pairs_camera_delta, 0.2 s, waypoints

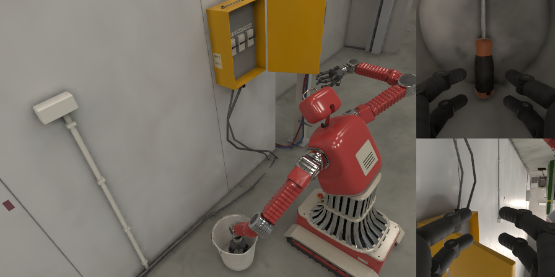R 701 -351 1799, -89 45 -8, 34 54 -77, 32, tips 18 -24 147, 18 24 147, -18 24 147, -18 -24 146. L 197 741 1823, 12 87 48, 99 -14 -1, 45, tips 19 30 146, 18 -31 146, -18 -31 147, -18 31 146. Camera 1805, -14 -78 -61

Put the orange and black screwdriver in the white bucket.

R: position x=+0 y=+0 z=+1 rotation rx=+0.2 ry=-0.2 rz=+0.1 grip=+1 thumb thumb_x=+0 thumb_y=+0 thumb_z=+0 index index_x=+0 index_y=+0 index_z=+0 middle middle_x=+0 middle_y=+0 middle_z=+0 ring ring_x=+0 ring_y=+0 ring_z=+1 | L: position x=-11 y=-63 z=-47 rotation rx=-0.2 ry=+0.1 rz=-0.2 thumb thumb_x=+0 thumb_y=+0 thumb_z=+0 index index_x=+0 index_y=-1 index_z=+0 middle middle_x=+0 middle_y=+0 middle_z=+0 ring ring_x=+0 ring_y=+0 ring_z=+0
